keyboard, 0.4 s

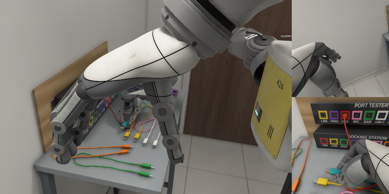R -59 548 851, -22 82 -53, -93 0 38, 3, tips 16 36 133, 18 64 135, 7 48 68, -11 46 60. L -19 189 243, 0 100 0, 100 0 -9, 104, tips 9 10 133, 25 -112 135, 6 -113 135, -11 -113 131. Base. Camera 585, 2 46 89, 100 -4 0

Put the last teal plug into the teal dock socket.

R> d10 r42 s4 e11 x3 thumb 1 2 -1 index 0 -3 -1 middle 0 1 0 ring 0 1 0
